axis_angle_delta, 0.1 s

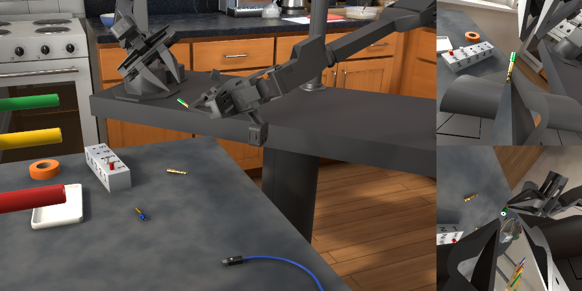R 394 -168 180, 27 77 -58, -48 63 61, 26. L 407 -107 137, -3 -91 -40, -100 1 5, 5. Camera 1178 315 433, -83 -39 -40, -43 90 0

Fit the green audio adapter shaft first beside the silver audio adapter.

right position: 0.0 -0.3 0.3; rotation: 0.61 0.50 -0.62 7.5
left position: -0.3 -0.5 1.3; rotation: -0.70 0.35 0.62 3.6; gripper: 0.0
